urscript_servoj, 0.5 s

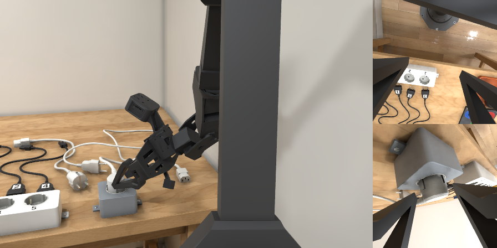R joints -10 15 129 78 51 -130, 443 -382 68, 37 70 -61, -86 50 5, 48. L joints 64 39 38 2 104 65, 285 -3 220, -3 0 -100, -1 100 0, 66. Camera -122 -383 369, 92 -20 -33, -20 -98 2
servoj([-0.1763, 0.2617, 2.2499, 1.3579, 0.8826, -2.2662]) # right
rq_move(71) # right
servoj([1.1155, 0.6851, 0.6551, 0.0289, 1.8199, 1.1278]) # left
rq_move(0) # left

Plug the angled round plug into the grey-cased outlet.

servoj([-0.0064, 0.1662, 2.1004, 0.7558, 0.7563, -1.5432]) # right
